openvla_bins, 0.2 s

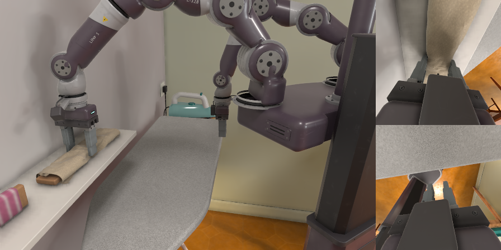R 142 30 1097, 5 93 37, 17 -37 91, 24. L -286 65 721, 0 93 37, 98 7 -19, 52. Base. Camera 1410, 0 -93 -37

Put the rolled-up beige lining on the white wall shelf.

128 128 128 128 128 128 66 128 128 128 128 128 128 202 128 128 128
